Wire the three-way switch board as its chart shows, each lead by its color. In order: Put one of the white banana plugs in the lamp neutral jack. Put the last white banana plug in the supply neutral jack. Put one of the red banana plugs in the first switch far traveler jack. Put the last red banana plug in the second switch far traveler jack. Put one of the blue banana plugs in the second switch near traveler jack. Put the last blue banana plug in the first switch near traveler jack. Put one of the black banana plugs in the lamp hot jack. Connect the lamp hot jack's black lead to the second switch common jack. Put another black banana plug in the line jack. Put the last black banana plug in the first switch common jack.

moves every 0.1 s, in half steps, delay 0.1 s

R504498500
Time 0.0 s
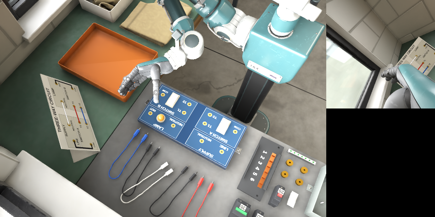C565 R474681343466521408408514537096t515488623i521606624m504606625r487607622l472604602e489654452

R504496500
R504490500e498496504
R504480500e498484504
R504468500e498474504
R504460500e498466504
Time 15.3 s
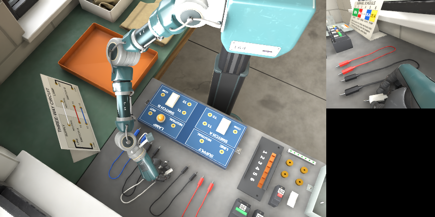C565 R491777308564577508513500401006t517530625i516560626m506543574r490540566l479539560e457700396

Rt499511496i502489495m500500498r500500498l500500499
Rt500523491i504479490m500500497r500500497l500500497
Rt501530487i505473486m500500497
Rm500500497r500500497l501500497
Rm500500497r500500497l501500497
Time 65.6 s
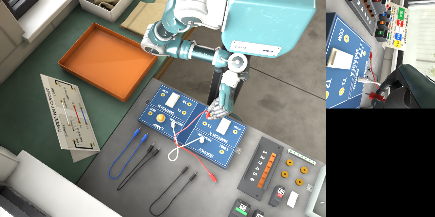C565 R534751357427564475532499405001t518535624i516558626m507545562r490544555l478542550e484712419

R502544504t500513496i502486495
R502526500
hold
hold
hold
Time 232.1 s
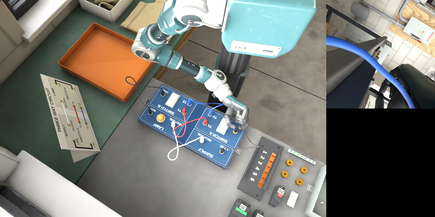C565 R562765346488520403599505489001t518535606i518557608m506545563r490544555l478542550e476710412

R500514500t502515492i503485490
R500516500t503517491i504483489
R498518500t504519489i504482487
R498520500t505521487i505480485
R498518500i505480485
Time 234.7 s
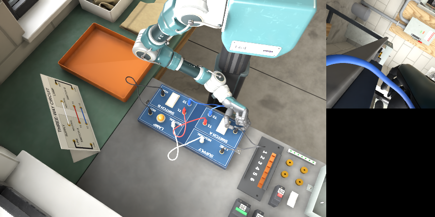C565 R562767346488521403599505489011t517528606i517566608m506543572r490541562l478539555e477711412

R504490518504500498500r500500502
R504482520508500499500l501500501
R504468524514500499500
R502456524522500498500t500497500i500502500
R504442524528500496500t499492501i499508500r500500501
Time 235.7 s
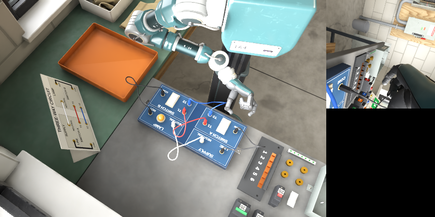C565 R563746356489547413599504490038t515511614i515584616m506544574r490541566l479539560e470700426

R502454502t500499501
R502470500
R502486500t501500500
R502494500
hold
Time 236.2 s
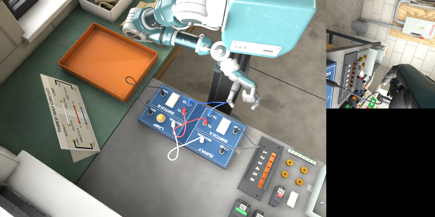C565 R564735357489549413599505490040t515509616i515584617m506544574r490541566l479539560e469699426

hold
R502502498
hold
hold
R502502498
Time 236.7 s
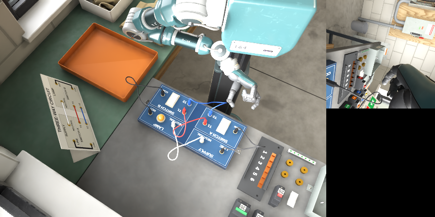C565 R564735357489549413599505490039t515510616i515584617m506544574r490541566l479539560e469699426

hold
hold
hold
hold
hold
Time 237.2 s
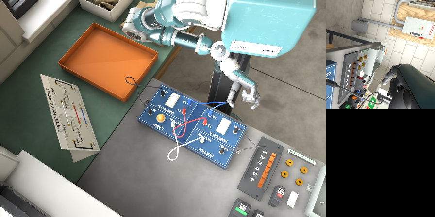C565 R564735357489549413599505490039t515510616i515584617m506544574r490541566l479539560e469699426

done
